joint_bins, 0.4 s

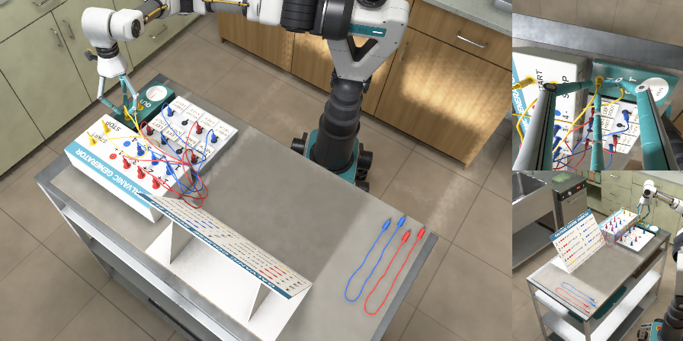R joints 132 102 -104 102 89 -105 -136, 382 -677 103, 13 4 -99, -73 68 -7, 23, tips 0 -18 200, 15 9 200, -16 9 200. Torso joints 274. Base. Camera 1186 -84 1157, -54 -12 -84, -23 97 1

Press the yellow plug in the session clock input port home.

128 128 128 128 128 128 128 21 128 131 128 127 127 128 130 127 128 128 128 128 128
